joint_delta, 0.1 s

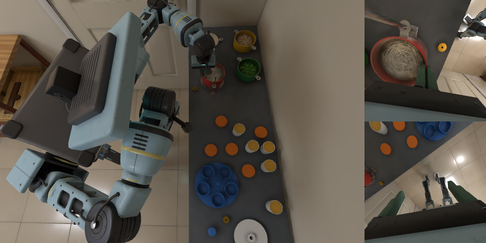R joints 142 4 -81 97 -65 97 -84, 361 57 294, 0 0 -100, 0 -100 0, 110. L joints -7 85 33 125 85 -92 -36, 356 451 84, 0 1 -100, -92 -38 0, 4. Torso joints 400. Base. Camera 521 -116 943, -18 30 -94, 93 37 -6

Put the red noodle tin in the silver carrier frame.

R502500501500501501501500 L451500515503478532503496 T499 B500500500
